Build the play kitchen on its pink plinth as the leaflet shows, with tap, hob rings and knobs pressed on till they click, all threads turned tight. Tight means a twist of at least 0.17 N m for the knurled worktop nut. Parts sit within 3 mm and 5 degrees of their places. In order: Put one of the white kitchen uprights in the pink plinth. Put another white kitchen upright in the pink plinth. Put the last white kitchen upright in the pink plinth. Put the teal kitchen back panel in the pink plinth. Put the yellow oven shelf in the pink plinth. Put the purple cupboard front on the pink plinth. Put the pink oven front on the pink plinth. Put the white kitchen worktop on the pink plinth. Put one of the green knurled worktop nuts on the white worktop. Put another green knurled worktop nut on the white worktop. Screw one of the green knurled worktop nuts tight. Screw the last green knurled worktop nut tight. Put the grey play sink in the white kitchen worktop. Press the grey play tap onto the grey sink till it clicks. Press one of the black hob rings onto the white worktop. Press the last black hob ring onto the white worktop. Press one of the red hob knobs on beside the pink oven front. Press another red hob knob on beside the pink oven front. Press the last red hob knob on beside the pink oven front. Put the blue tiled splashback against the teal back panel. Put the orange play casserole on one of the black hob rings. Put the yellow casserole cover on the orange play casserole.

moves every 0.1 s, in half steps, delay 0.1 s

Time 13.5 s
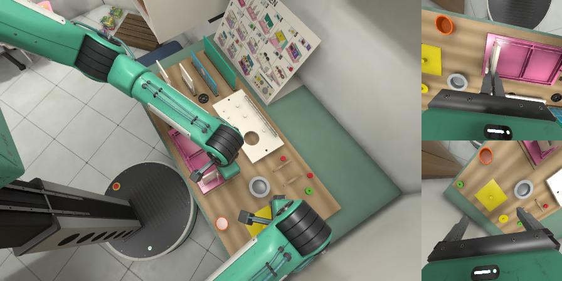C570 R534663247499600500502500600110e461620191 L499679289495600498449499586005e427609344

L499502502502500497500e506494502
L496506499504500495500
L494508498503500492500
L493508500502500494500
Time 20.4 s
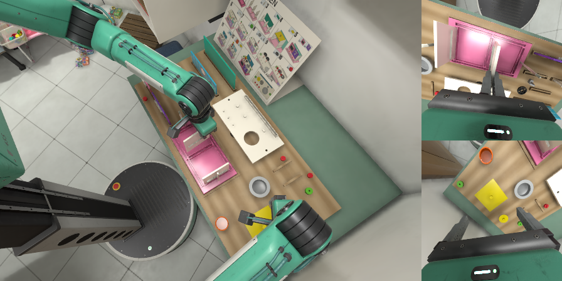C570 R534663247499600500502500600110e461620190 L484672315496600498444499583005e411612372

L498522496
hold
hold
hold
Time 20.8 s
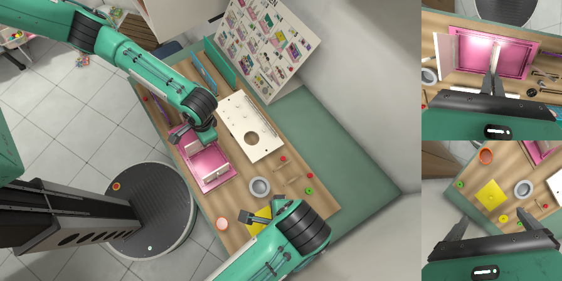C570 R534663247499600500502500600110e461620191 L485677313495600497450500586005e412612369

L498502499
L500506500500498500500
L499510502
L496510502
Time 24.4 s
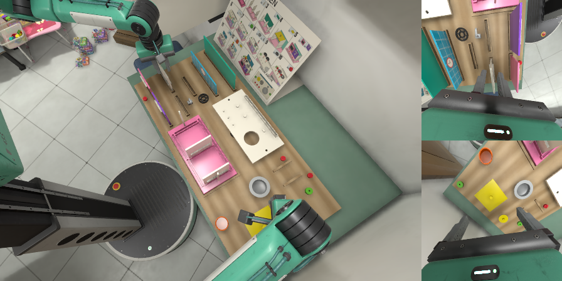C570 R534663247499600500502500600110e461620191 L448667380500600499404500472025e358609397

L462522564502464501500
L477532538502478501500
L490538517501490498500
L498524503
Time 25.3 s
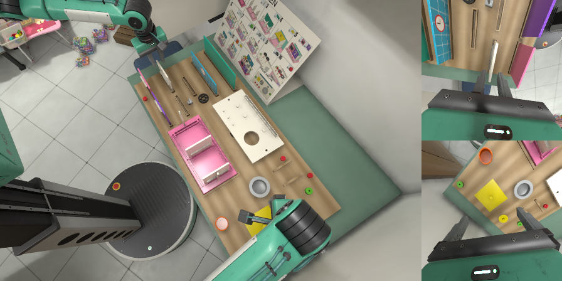C570 R534663247499600500502500600110e461620191 L441675392500600499414500449025e349608397

L500540500
L498530499
L497518498
L498508499500500500475
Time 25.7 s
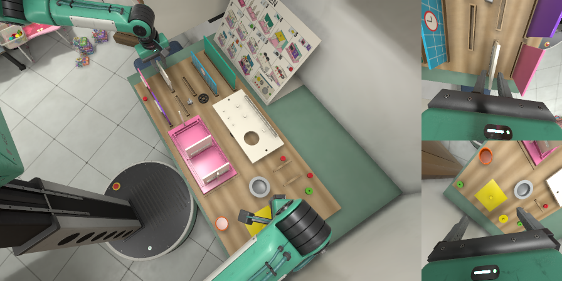C570 R534663247499600500502500600110e461620191 L442684392500600499414500449025e350610395

hold
hold
hold
L498494499
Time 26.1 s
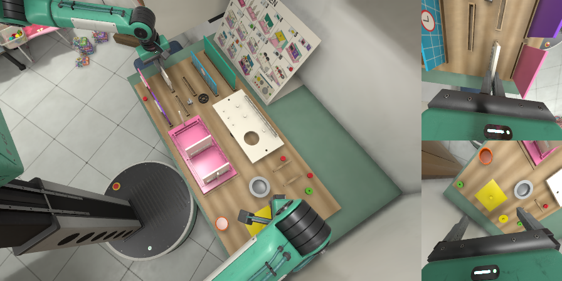C570 R534663247499600500502500600110e461620191 L442685392500600499414500449005e350610395

L498462499e499488514
L498426499e495478524
L499398494500504500500e497474528
L505384486500510500500e506474529
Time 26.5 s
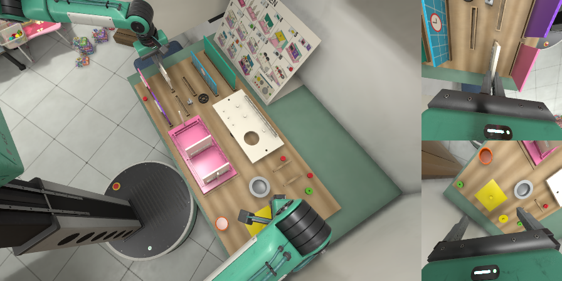C570 R534663247499600500502500600110e461620191 L442677392500600500414500449005e349608397

L516388465499528502500e525480526
L528400443497546500500e546488522
L539430422497560500500e564498511
L545456406497572500500
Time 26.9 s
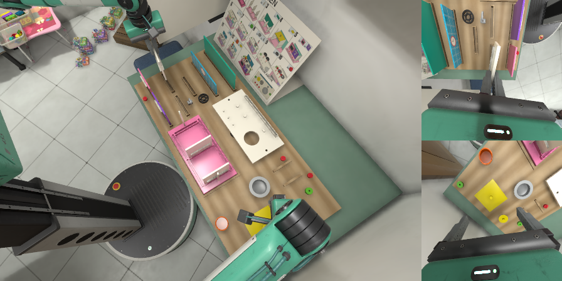C570 R534663247499600500502500600110e461620191 L445653385500600499405500468005e354603403

L549478402497578500500
L548492403497576500500
L548498403497576500500
L547498405496576502500
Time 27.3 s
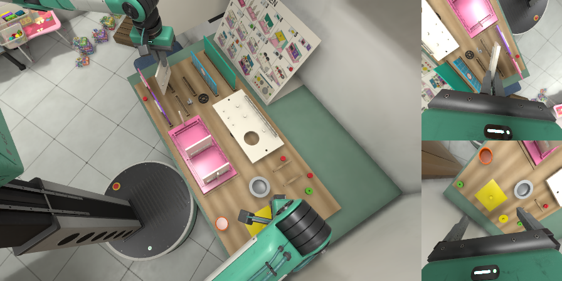C570 R534663247499600500502500600110e461620191 L456647364499600498403499525005e371605402

L545500407496576502500
L545500411497572500500e591492476
L534500428497558500500
L523508450497542500500
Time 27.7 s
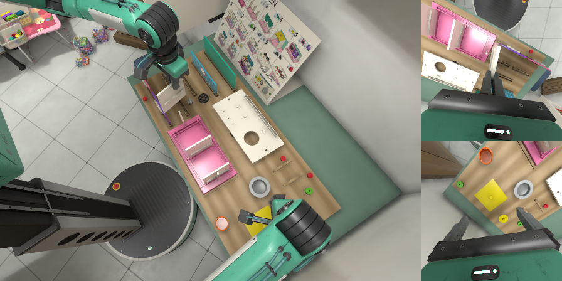C570 R534663247499600500502500600110e461620191 L467647344496600497433499574005e391605396

L510542473497524500500
L502578491500508500500
L497602500
L496606502
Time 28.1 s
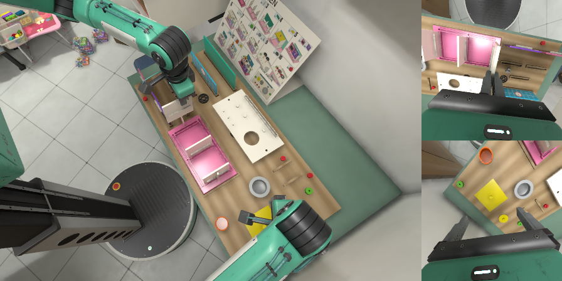C570 R534663247499600500502500600110e461620190 L470657336494600497450500586005e397606391

L496586502
L497558500e497508490
L498526499
L499506502
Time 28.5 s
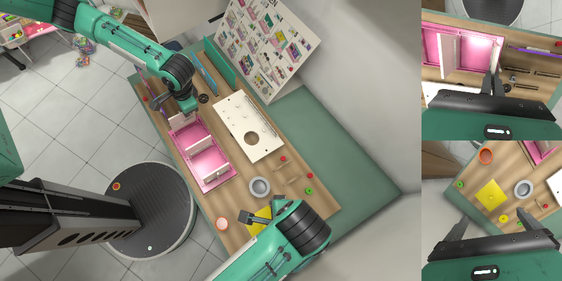C570 R534663247499600500502500600110e461620190 L470676336494600497450500586005e394610387

hold
hold
L497502500500498500500
L497508500
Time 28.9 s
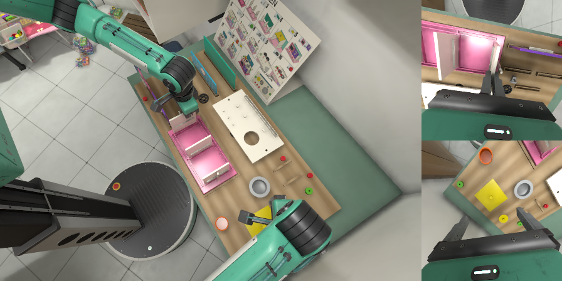C570 R534663247499600500502500600110e461620190 L470677337495600497449500586005e395610387

L497510500
L497510500
L500506503
L502502504
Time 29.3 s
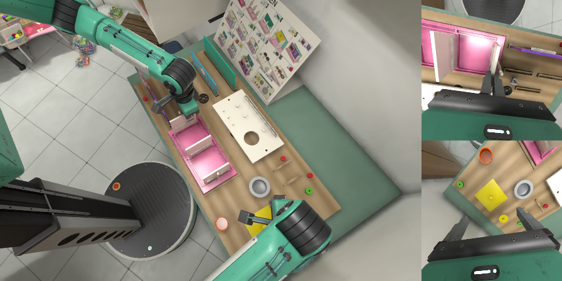C570 R534663247499600500502500600110e461620190 L470679337494600497449500586005e394611387

L499502502501500496500
L496506499502500494500
L494508498505500494500
L494508498504500495500
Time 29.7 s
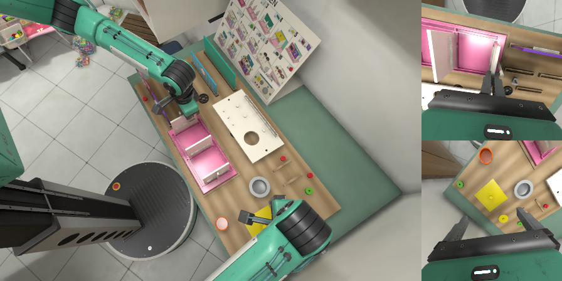C570 R534663247499600500502500600110e461620190 L471681337497600498449500586005e394611386

hold
hold
L497504500500500500500
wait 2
L497504500498500499513
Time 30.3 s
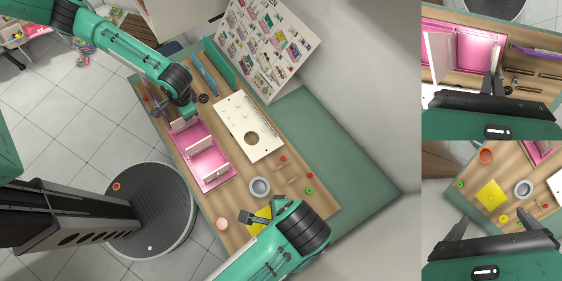C570 R534663247499600500502500600110e461620191 L470682336499600500449500586005e393612386

hold
L497500500500500500500
hold
R497502500500500500483 L497492500
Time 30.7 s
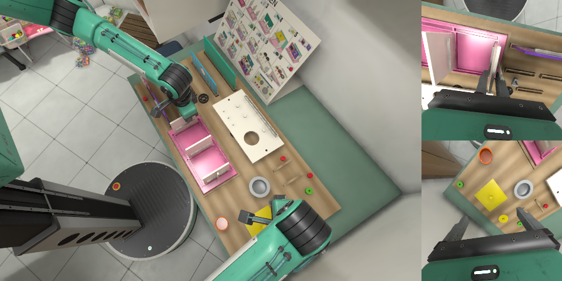C570 R534663247499600500502500600110e461620191 L470682337499600500449500586018e392612386

R497526500 L497466500
R497552498501500498460 L499438504500498500500
R497578498501500498474 L506438515500488500500
R497594498500502500471 L513456532500476500503
